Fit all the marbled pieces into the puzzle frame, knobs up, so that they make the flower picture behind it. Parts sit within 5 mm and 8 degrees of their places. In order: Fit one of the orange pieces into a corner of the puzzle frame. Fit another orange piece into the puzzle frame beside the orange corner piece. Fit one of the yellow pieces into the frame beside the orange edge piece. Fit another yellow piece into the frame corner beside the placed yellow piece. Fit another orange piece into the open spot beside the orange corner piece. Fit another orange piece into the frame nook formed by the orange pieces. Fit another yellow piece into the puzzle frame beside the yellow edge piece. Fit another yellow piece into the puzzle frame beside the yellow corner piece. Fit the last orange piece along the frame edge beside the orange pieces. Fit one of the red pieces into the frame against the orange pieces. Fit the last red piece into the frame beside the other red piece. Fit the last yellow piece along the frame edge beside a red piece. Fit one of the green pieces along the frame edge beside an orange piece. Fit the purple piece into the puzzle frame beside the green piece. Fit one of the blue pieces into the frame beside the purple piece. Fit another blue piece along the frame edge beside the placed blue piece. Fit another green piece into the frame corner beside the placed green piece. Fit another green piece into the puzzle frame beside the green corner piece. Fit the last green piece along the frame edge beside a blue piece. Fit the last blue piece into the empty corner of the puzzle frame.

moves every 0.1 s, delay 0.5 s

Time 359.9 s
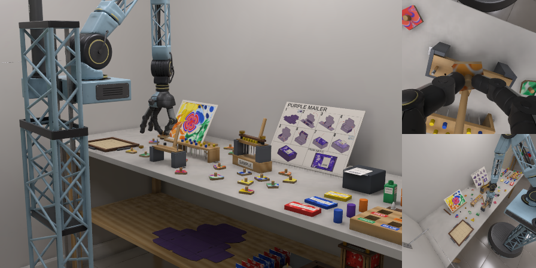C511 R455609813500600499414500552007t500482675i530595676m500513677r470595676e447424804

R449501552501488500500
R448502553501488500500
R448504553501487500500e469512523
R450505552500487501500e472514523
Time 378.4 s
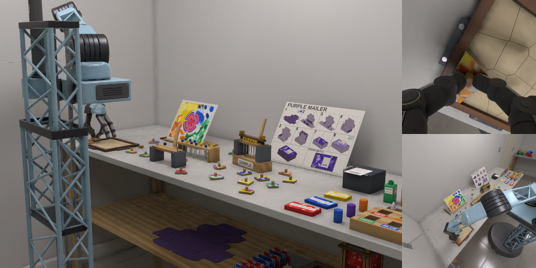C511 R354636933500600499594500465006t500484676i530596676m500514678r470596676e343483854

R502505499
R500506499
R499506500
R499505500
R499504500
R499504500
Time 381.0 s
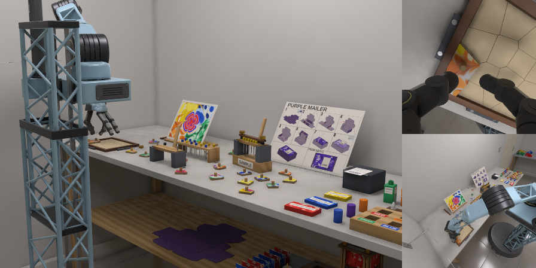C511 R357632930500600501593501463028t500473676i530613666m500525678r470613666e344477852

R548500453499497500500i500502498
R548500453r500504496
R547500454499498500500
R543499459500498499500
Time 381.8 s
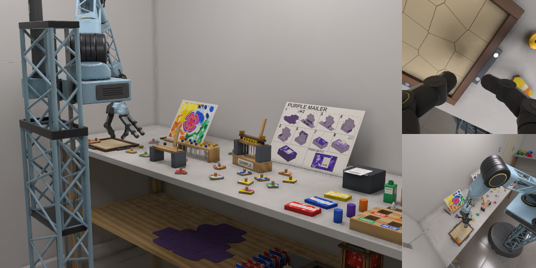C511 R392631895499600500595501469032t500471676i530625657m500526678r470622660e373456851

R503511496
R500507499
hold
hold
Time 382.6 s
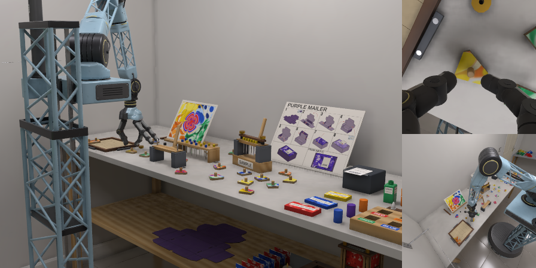C511 R410636878500600499596500472032t500471676i530625657m500526678r470622659e394455851

R502510497t500505500m500495500
R501514498t500505500m500495500
R500513499t500505500m500495500
R500509500t500505500m500495500
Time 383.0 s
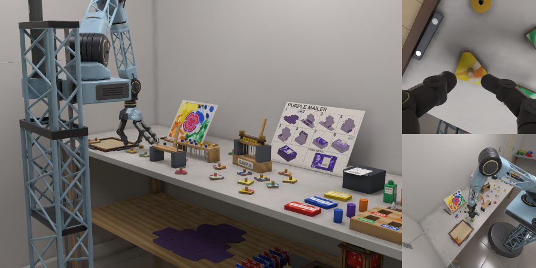C511 R410636878500600500596500472032t500471676i530625657m500526678r470622660e394455851

Rt500505500m500495500
Rt500505500m500495500
Rt500505500m500495500
Rt500501500m500498500
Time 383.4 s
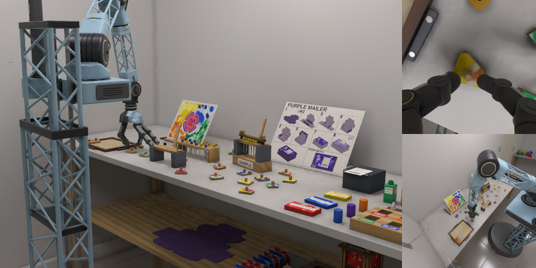C511 R410639877500600499596500472021t500476676i530625657m500521678r470621660e396458853

Rt500503498i500498502m500494497r500502498
R500499499t500506497i500493506m500490495r500499501
R500494499t500508497i500493506m500488495r500495504
R499487500i500492506r500493506
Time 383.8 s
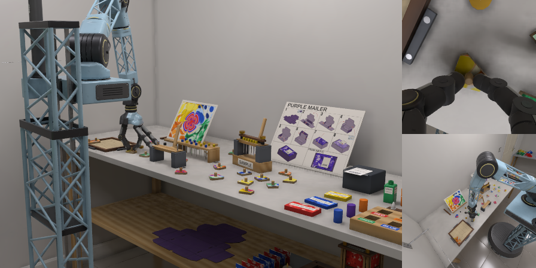C511 R410642877500600500596500472009t500483676i530625657m500515679r470621660e397460854

R497477504500495500500i500492506r500492506
R494472508500488500500i500492506r500493505
R488477515500478500500i500492505r500496503
R483487522500468500500i500492505r500499501
R478495529500459500500i500492505
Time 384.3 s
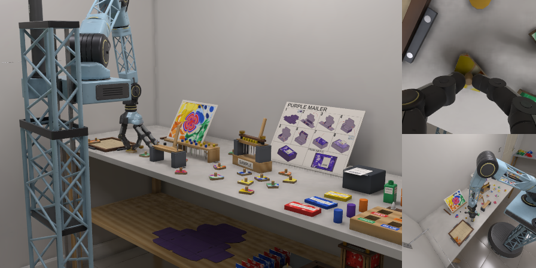C511 R410640877500600500596500472007t500483676i530619662m500514678r470617663e397459854

R475498533500453500500i500492505
R474499534500451500500
R474500534500450500500
R473500534501450500500
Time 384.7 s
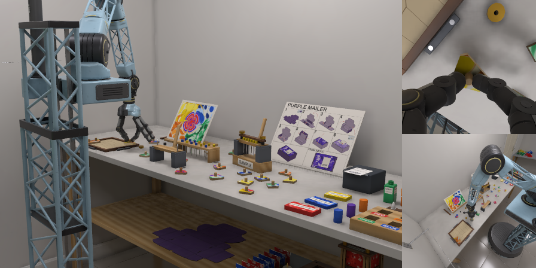C511 R407631881500600500600500493007t500483676i530608669m500514678r470608671e392452849

R473500534501450500500
R474499534500451500500
R474500535500451500500
R474500535501450500500
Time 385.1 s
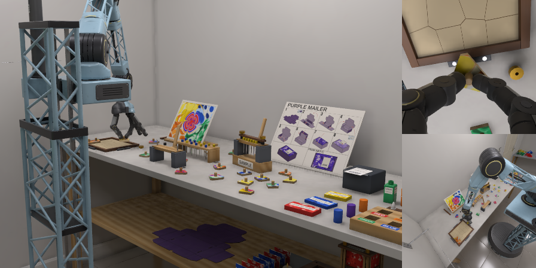C511 R398630893500600499587500549007t500483676i530601674m500514678r470608670e388453851

R474500534501450500500
R473499534500450500500
R473499535500451501500
R474500534500451501500e509523510
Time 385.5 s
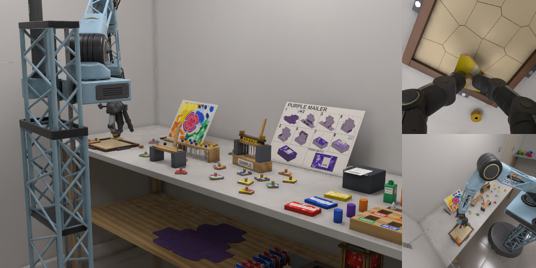C511 R385630908500600499526501597007t500483676i530600675m500514678r470608670e388458853

R476500532501453501500
R479500527501459500500
R484501522501468500500
R489508514500479500500
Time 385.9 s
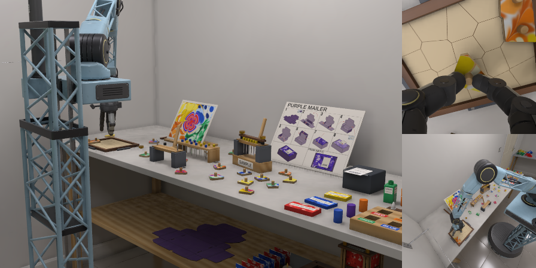C511 R374630923501600499456501590007t500483676i530600675m500514678r470608670e391466857

R493514508500488500500
R497516503501495500500
R499513501
hold
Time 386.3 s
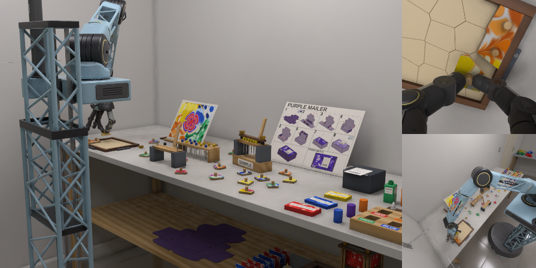C511 R365630935500600499412501547007t500483676i530600675m500514678r470608670e394475861

R500502500
hold
hold
hold
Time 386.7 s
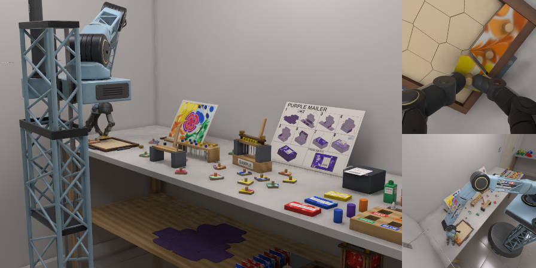C511 R362635938500600499405501533007t500483676i530600675m500514678r470608670e394483864

R500501499
R500503500
R499505500
R499506500499500499500
R500506500
R500505500500500500500
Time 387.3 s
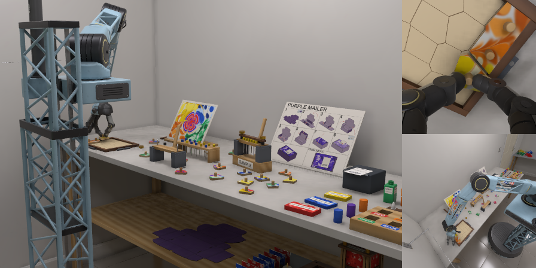C511 R362637938500600500406500533007t500483676i530600675m500514678r470608670e394484864

R500504500
R499504500
R499503500
R500500500
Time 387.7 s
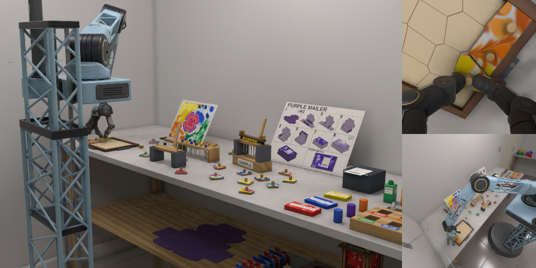C511 R362639938501600500406501533007t500483676i530600675m500514678r470608670e393486865

hold
hold
hold
hold
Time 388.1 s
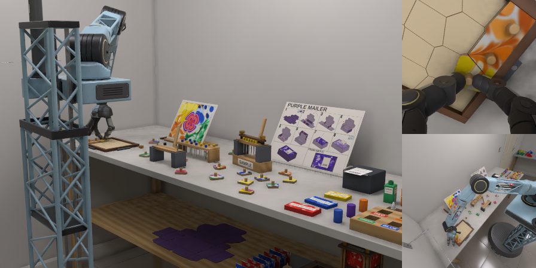C511 R362641938501600499406501533007t500483676i530600675m500514678r470608670e393487865

hold
Ri500499500m500489496
Rt500503499m500495498
R500501500t500499500i500501500m500499500
Ri500501500m500501500
R500500500t500499500
Rt500499500m500501500
R500498499t500498500m500502500
R500492499t500494500i500503498m500506500r500502499
R502483498t500491500i500513492m500509500r500509493
R507470493t500491500i500514491m500509500r500507495
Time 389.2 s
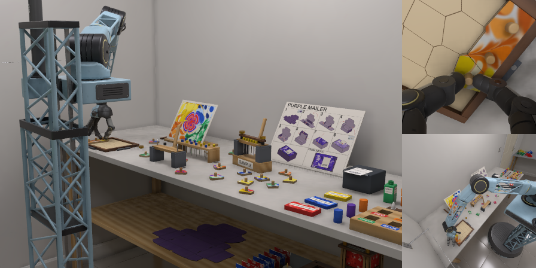C511 R362641938501600499406501533009t500482676i530600675m500515678r470608670e393487865

R513462485500501500500i500514490
R524463474500503500500i500512491r500512490
R534470463499504500500i500510492r500509492
R544475453499505500500i500507494r500508493
R548476447499506500500r500505496
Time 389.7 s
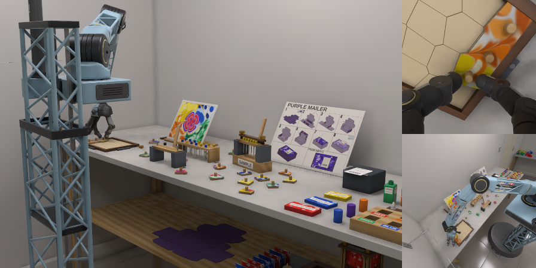C511 R362638938501600500406501533020t500477676i530604672m500520678r470610669e393485865

R551477443499506500500i500504496r500503497
R552479443499506500500r500503497
R553481443499506500500
R552482443499506500500i500504496
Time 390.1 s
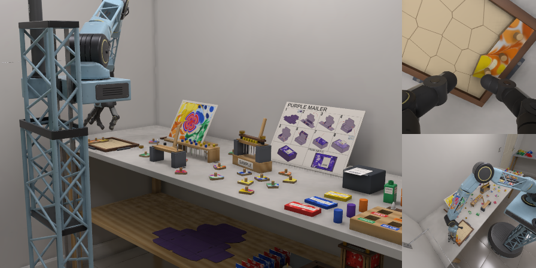C511 R371624929501600500407501536031t500471676i530622660m500526678r470619662e400467858

R552483443499506500500r500501499
R552484443499506500500i500503497
R552485443499506500500
R552485443499506500500
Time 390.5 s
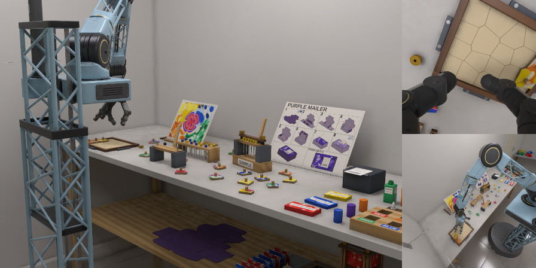C511 R388615910501600500409501543031t500471676i530622660m500526678r470622659e411449846

R552486443499506500500
R552488443499506500500
R552489443499506500500i500503497
R551490444499506500500
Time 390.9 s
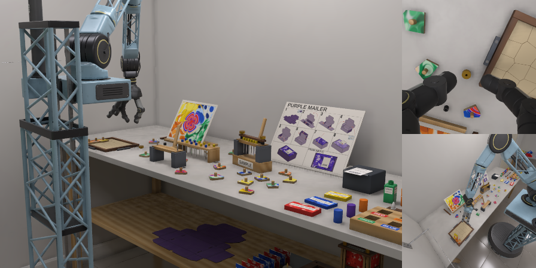C511 R412607884500600500414500551031t500471676i530622660m500526678r470624657e422435832

R550491445499506500500
R548493447499506500500i500503497e520489464
R547493449499506499500
R546494449499506499500e515492468
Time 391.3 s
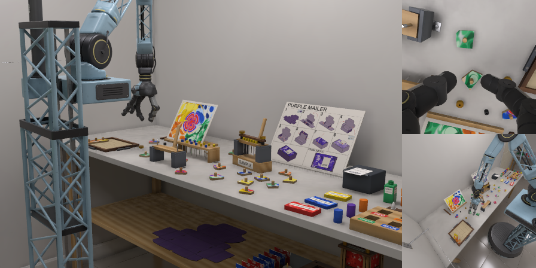C511 R433602861500600500419500558031t500471676i530621660m500526678r470624657e433426816

R548495447500506500500i500503497e514493470
R550497444500506500500e512495473
R550499445499506500500i500503497e516499473
R548501447499505499500i500503497e521502470
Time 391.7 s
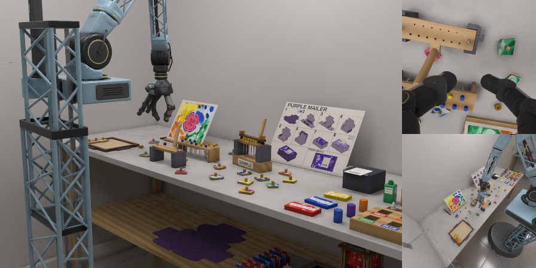C511 R453598839500600500424500565031t500471676i530620661m500526678r470624657e444420799

R549506447499505499500i500503497e527507468
R550513445500506499500e533513467
R551519444500506500500i500505496e537518466
R551522443500506500500i500506495e538522465
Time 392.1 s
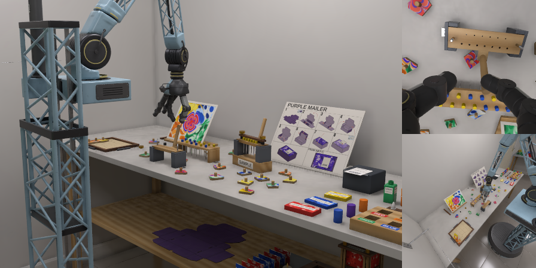C511 R470596821500600500429499570031t500471676i530618663m500526678r470624657e451417786

R551523443499506500500e537524463
R551524443499506499500i500505496e535526462
R551525443500506499500i500505496e533528461
R551526443500506499500i500505496e531530460
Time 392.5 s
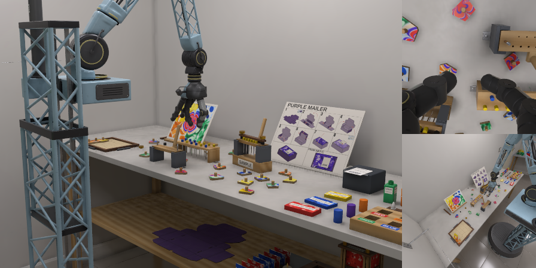C511 R493598796500600500435500576031t500471676i530615665m500526678r470624657e462420772

R550528445500506499500i500504496
R546533449500506499500
R539537456499505499500i500503497
R530540467499504499500i500503497
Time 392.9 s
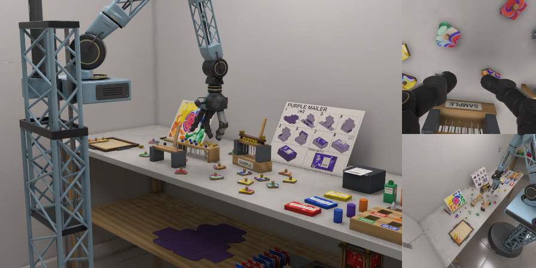C511 R514608773499600500442500581031t500471676i530619662m500526678r470624657e478430756

R520536480
R510527490
R503516497i500503497
hold
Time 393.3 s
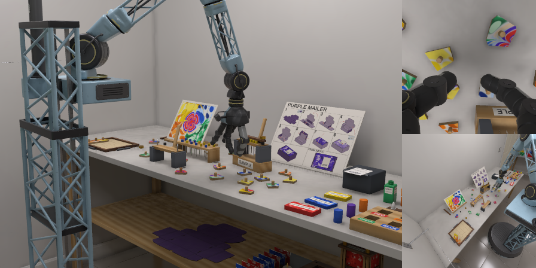C511 R534619751499600500449499586032t500471676i530621660m500526678r470624657e491444739

hold
R500500501i500503497
hold
Ri500503497
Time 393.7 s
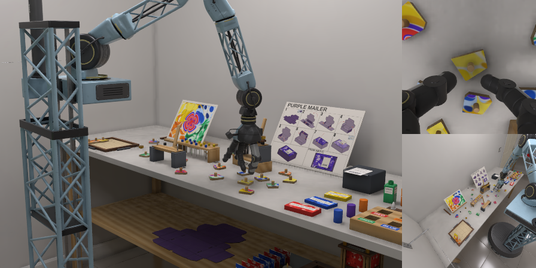C511 R544634741499600500452500588032t500471676i530620661m500526678r470624657e500458732

Ri500506494
hold
R499500501
hold
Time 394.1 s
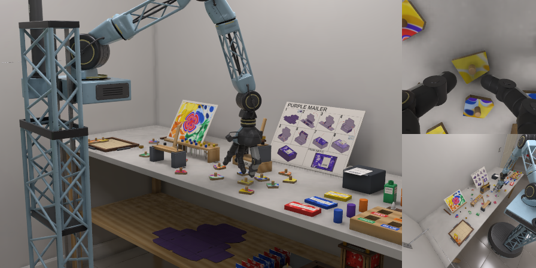C511 R544636741500600500452500588032t500471676i530619662m500526678r470624657e500459733

hold
hold
R498502501t500503500m500497500
R496505502t500505500m500495500
R496511502t500505500m500495500
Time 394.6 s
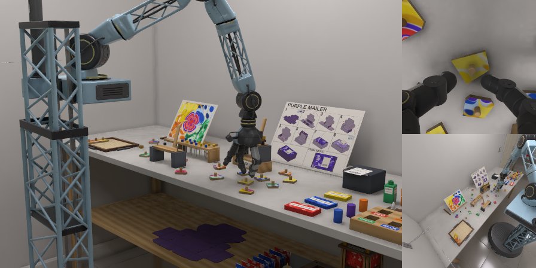C511 R544636741500600500452500588032t500471676i530619662m500526678r470624657e500459733

R498514501t500505500m500495500
R500513500t500505500m500495500
R500508500t500505500m500495500
R500504500t500505500m500495500
Rt500505500m500495500
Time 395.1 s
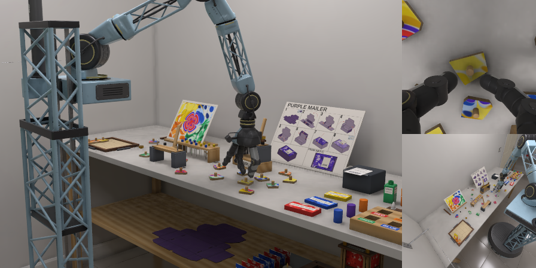C511 R543636742500600500452500588029t500472676i530619662m500525678r470624657e501460734

R500500500t500505500m500495500
Rt500505500m500499500
Rt500502499i500505495m500496498r500499501
R499499500t500504498i500503498m500491496r500495505
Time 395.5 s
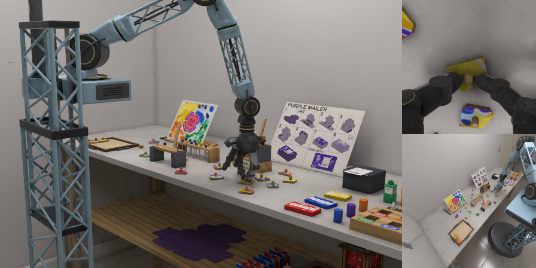C511 R542641742500600500452500588015t500479676i530619662m500518678r470624657e503464734

R498489502500501500500t500506496i500498502m500486494r500493506
R496476506500502500500i500494504m500488495r500493506
R488461516500504500500t500507497i500492506m500488495r500492506
R477452529500506500500i500492506r500492506
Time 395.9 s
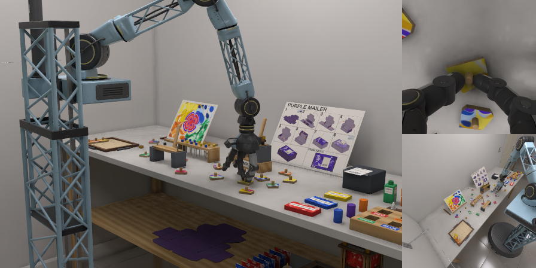C511 R542642742500600500452500588009t500483676i530619662m500515679r470624657e503464735

R463452545500510500500i500492505r500492506
R453458557500513500500i500494504m500489496r500492505
R450465561500513501500r500493504e466461555
R451469560500513501500i500496502r500495503e464466553
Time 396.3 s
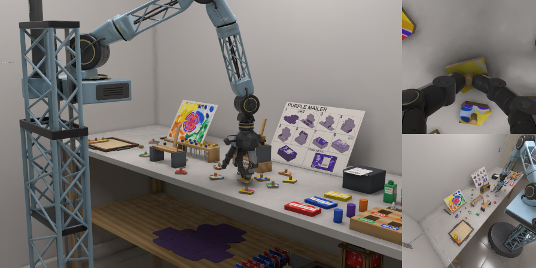C511 R542637743500600500453500588007t500483675i530617664m500513678r470618662e501460735

R453473557501513501500i500497502r500494503e464471548
R455475554500512501500i500497502e464475544
R457477553500512501500i500497501r500496502
R457478553500512501500i500499500r500496502e464479531
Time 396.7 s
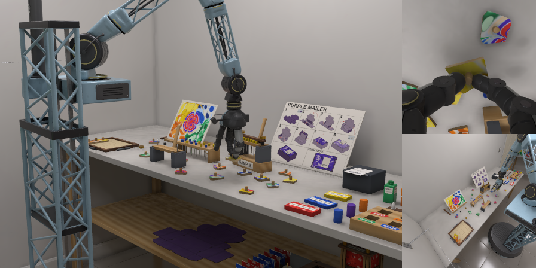C511 R528619759501600500465500594007t500483675i530607671m500513678r470609670e489441749

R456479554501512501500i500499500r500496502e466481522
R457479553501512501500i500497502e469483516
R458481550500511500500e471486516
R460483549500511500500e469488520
